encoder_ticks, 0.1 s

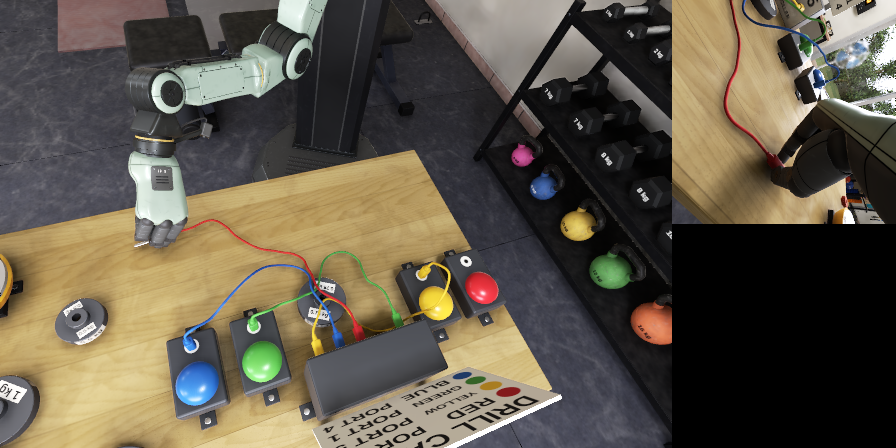R joints 29 28 84 22 -73 -70, 717 -271 20, 25 -38 -89, 84 54 1, 0, tips 20 44 149, 21 71 151, 8 51 86, -13 48 76. Torso joints 568. Base. Camera 1031 34 679, -52 4 -85, -12 99 12
2374,2362,3008,2298,1223,1257,0,20,44,149,21,71,151,8,51,86,-13,48,76,568,0,0,2048

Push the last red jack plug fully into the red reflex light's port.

2378,2369,3028,2301,1199,1288,0,21,55,145,23,58,147,8,52,82,-13,48,74,568,0,0,2048
